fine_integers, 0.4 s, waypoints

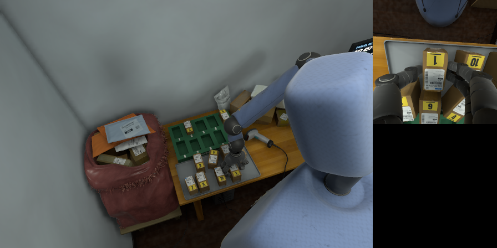R 502 -164 818, 0 0 -100, 24 97 0, 54, tips 0 -39 177, 15 38 178, -15 37 178. Base. Camera 11 277 2034, 59 -24 -77, -50 -86 -11
50215,-16420,81847,3779,31139,15,5426,0,-3929,17671,1517,3752,17837,-1517,3741,17824,0,0,0

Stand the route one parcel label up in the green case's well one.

50211,-16448,81687,3886,31154,-34,3455,0,-3712,17665,1517,3413,17840,-1517,3391,17810,5,0,-2
